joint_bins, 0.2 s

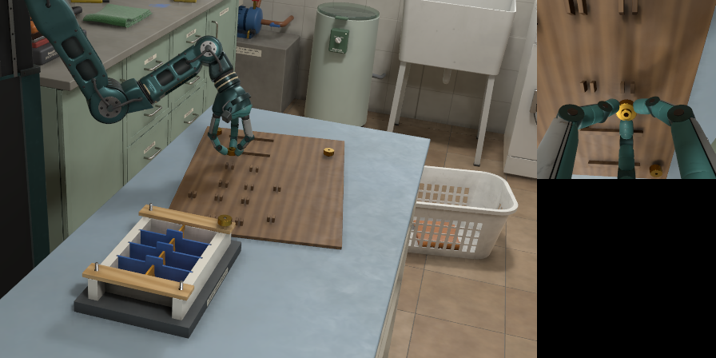R joints -56 21 102 -31 -93 -135, 373 340 52, 3 4 -100, -100 -4 -3, 20, tips 0 -19 152, 16 9 151, -15 9 151. Torso joints 700. Base. Camera 1449 -982 800, -53 73 -44, 79 61 8

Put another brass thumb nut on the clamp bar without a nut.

128 133 138 125 114 144 8 128 128 128 128 128 128 128 128 128 128 128 128 128
